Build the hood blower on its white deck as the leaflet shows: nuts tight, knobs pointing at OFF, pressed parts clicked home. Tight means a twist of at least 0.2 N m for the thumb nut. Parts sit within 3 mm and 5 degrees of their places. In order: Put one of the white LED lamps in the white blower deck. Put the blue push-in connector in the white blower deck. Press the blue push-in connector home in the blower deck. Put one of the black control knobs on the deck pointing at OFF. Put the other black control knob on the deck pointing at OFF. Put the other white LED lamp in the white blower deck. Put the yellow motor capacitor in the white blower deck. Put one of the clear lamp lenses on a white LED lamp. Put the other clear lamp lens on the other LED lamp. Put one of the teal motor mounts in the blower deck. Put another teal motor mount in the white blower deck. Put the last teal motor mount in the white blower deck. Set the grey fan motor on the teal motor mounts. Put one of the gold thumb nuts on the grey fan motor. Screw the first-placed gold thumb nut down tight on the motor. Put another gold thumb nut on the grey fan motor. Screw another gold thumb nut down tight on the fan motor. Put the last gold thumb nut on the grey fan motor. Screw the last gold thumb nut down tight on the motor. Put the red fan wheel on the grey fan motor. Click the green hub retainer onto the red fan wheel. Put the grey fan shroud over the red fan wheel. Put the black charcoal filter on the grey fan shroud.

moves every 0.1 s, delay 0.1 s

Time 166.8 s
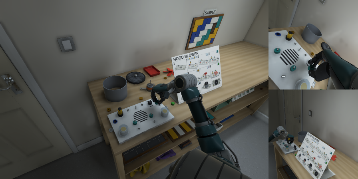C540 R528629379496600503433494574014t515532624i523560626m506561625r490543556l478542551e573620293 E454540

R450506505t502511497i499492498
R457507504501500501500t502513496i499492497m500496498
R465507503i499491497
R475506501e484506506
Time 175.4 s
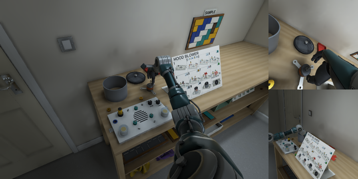C540 R528633432499600502480497598052t515513624i523580625m506581626r490540566l479539559e551601328 E454540

R500525498
R500518498
R500512498
hold
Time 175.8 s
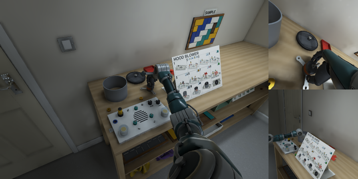C540 R528643431499600502479498598052t515513624i523580625m506581626r490540566l479539559e550605326 E454540

R500501498
R500499498
Rt500507500i500494500m500494499
Rt500513500i500489500m500488499
Ri500488500m500488500
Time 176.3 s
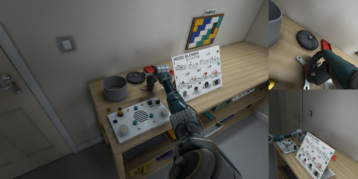C540 R528644431499600502480497598046t515516624i523578625m506577625r490540566l479539559e549605326 E454540

Rt501507498i500497499m500499499r500501499
Rt502521495i499493498m500494497r500500498l500500498
Rt504534490i498487497m500488495r500500497
Ri498485497r500500497l501500497
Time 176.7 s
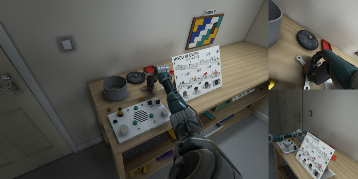C540 R528644431499600502480498598042t515519624i524576625m506575625r490540565l479539558e549605326 E454540

Rt504534489i498481496m500484495r500500497
Rr500500497l501501498
Rr500500497l500500498
Rr500500497l500500498
hold
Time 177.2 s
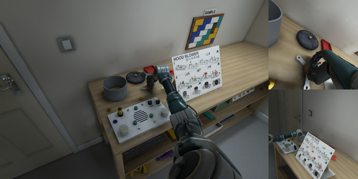C540 R528644431499600502480498598040t515520624i524576625m506575625r490540560l479540555e549605326 E454540

Rr500501498l500501498
R500498499
hold
Rr499501499l500501499
hold
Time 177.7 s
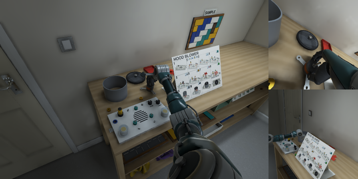C540 R528644431499600502480498598040t515520624i524576625m506575625r490541557l478541552e549605326 E454540

hold
R498482494501496500500r500501499l500501499
R497466488500492500500
R495460476501487500500
R491465465501483500500
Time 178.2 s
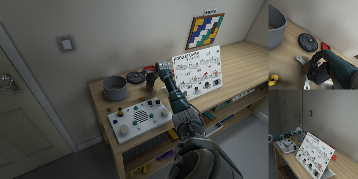C540 R527636428499600502472497596040t515520624i524577625m506575625r490542556l478542551e552604325 E454540

R489474459500481500500
R488481459500481500500e514508486
R488489458499481500500
R488492459499481500500
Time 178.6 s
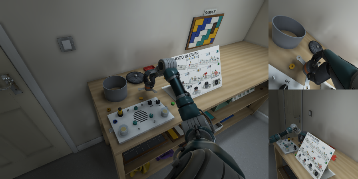C540 R522627412499600503447497585040t515520624i524576625m506575625r490542556l478542551e560608319 E454540

R488495459499480500500
R488497459499480501500
R488499458500481501500
R488501458500481500500
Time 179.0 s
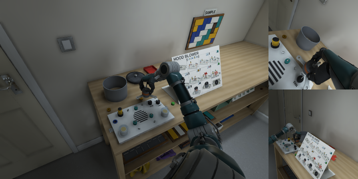C540 R517626396497600502426497567040t515520624i524576625m506575625r490542556l478542551e565612312 E454540

R488503457499481500500
R488504457499481500500
R488506460499483500500
R490507466500487500500
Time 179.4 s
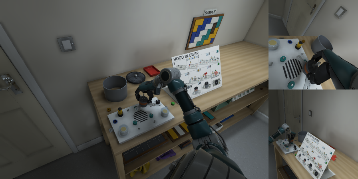C540 R512628378497600501410497544040t515520624i524576625m506575625r490542556l478542551e568616305 E454540

R492506474500490501500
R495504481499493500500
R497501489
R499499495500499500500
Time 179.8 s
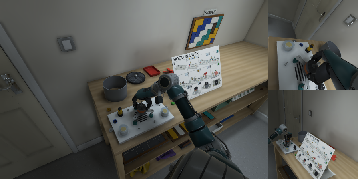C540 R510631369497600500405497532040t515520624i524576625m506575625r490542556l478542551e570618300 E454540

hold
R500498499
R500498499
hold
R500498499
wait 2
R500499499
R500501499499500500500
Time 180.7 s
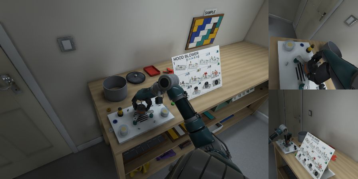C540 R509631368497600500405497532040t515520624i524576625m506575625r490542556l478542551e570619299 E454540

R500502499498500500500
R500502499
R500501499
R500502499
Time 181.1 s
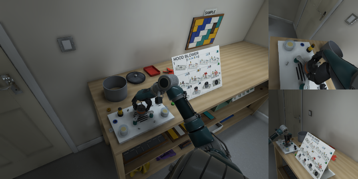C540 R509633369497600498405498532040t515520624i524576625m506575625r490542556l478542551e570618300 E454540

R500503499
R500503498
R500503498
R500503498
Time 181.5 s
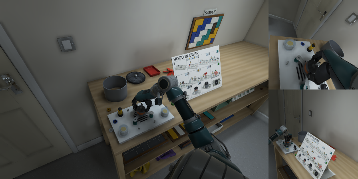C540 R509634369497600498405498532040t515520624i524576625m506575625r490542556l478542551e570619299 E454540

R500503499
R500503499
R500503499
R500502498
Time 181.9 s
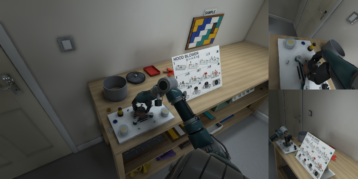C540 R510637369497600498405498532040t515520624i524576625m506575625r490542556l478542551e569620298 E454540

R500502498
R500503498
R500502498
hold
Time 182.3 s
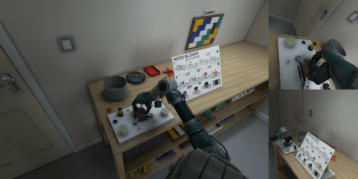C540 R510639369497600499405498532040t515520624i524576625m506575625r490542556l478542551e569620297 E454540

hold
R500502499499499500500
R500503499499498500500
R500503498500500500500
R500504498500503500500
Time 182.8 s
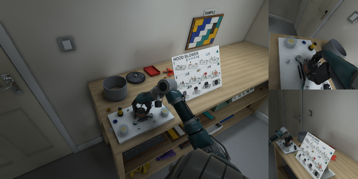C540 R509639369497600498405497531040t515520624i524577625m506575625r490542556l478542551e569620298 E454540

R500504498500502500500
R500504499500499500500
R500504499
hold
